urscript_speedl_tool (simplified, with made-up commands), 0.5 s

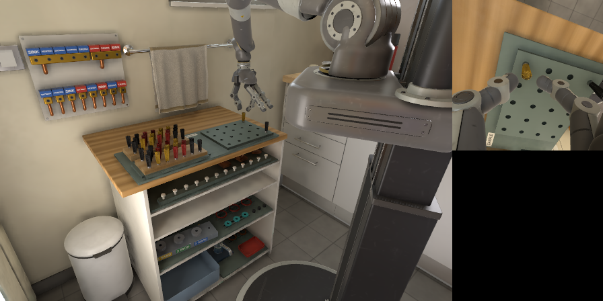R 88 384 1227, 4 100 -3, 79 -5 -61, 26, tips 0 -26 176, 30 125 157, 0 23 178, -30 124 157. Base. Camera 485, 0 45 89, 100 -1 0

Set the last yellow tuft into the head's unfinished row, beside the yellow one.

speedl(in_tool([-0.001, -0.003, 0.050, 0.00, 0.00, 0.00]), a=5)
rq_move(238)
set_thumb([0.000, 0.019, 0.002])
set_index([0.000, 0.000, 0.000])
set_middle([0.000, -0.016, 0.000])
set_ring([0.000, 0.000, 0.000])
set_base([0.000, 0.000, 0.000])
